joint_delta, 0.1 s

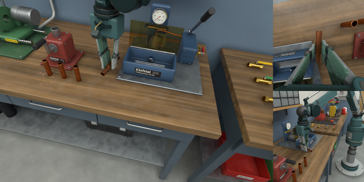R joints -22 50 113 0 90 78, 1009 394 82, 0 0 -100, 83 56 0, 25. Torso joints 168. Camera 471 652 528, 54 -43 -72, -55 -83 7

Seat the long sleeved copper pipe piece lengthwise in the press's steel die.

R501483475499498579475
